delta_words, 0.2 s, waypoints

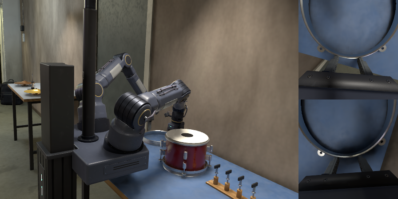R 182 548 1512, -6 100 6, 67 0 74, 52. L 10 549 1666, 6 100 -5, -67 0 -75, 53. Base. Camera 575, 1 19 98, 100 -6 0

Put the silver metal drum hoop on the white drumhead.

R left 2 up 37 near 9 tipaway 1 tipleft 1 close 1 L right 10 up 38 near 17 tipnear 1 cw 1 tipright 1 close 1 B501501500
